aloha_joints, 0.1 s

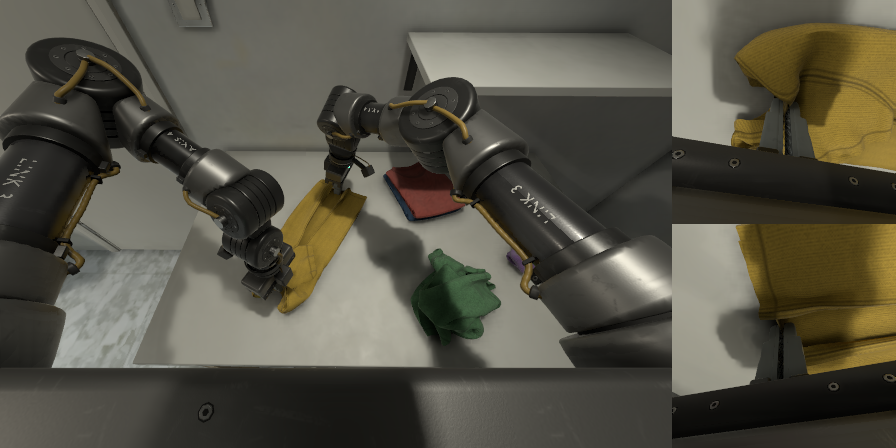R joints 93 -13 -128 42 -58 29 86, 650 -6 20, 5 7 -100, -92 39 -2, 2. L joints 98 12 -119 136 -65 -15 91, 339 134 23, 3 -1 -100, 88 -47 3, 4. Torso joints 667. Base. Head 0 54. Camera 123 1 573, 58 0 -81, 0 -100 0
[1.713, 0.216, -2.080, 2.377, -1.129, -0.265, 1.587, 0.04, 1.616, -0.222, -2.238, 0.736, -1.014, 0.503, 1.508, 0.02, 0.667, 0.000, 0.000, 0.000, 0.000, 0.951]

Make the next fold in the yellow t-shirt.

[1.723, 0.115, -2.075, 2.357, -1.116, -0.251, 1.789, 0.01, 1.616, -0.252, -2.284, 0.703, -0.964, 0.538, 1.417, 0.00, 0.666, 0.000, 0.000, 0.000, -0.001, 0.949]
